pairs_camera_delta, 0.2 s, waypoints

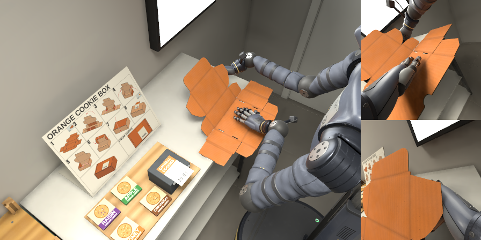R 143 -152 1506, -45 89 -7, -87 -41 29, 96, tips 7 -33 109, 21 130 107, 4 130 108, -13 131 104, -31 125 83. L 320 45 1436, -7 50 87, 46 78 -41, 34, tips 56 -104 74, 28 -146 92, 5 -159 95, -18 -149 93, -40 -123 86. Base. Camera 1962, -2 -63 -78

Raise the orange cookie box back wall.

R: rotation rx=-0.4 ry=+0.3 rz=-0.5 thumb thumb_x=+13 thumb_y=-8 thumb_z=-6 index index_x=+0 index_y=+0 index_z=+0 middle middle_x=+0 middle_y=-1 middle_z=+0 ring ring_x=+0 ring_y=-1 ring_z=+1 little little_x=+0 little_y=+0 little_z=+0 | L: position x=-1 y=+9 z=+8 rotation rx=-4.6 ry=+2.1 rz=-2.5 grip=-15 thumb thumb_x=+0 thumb_y=+0 thumb_z=+0 index index_x=-1 index_y=+4 index_z=+6 middle middle_x=+0 middle_y=+13 middle_z=+15 ring ring_x=+0 ring_y=+7 ring_z=+8 little little_x=+0 little_y=-1 little_z=-1 | base forward=+0 left=+0 turn_left=+0.0
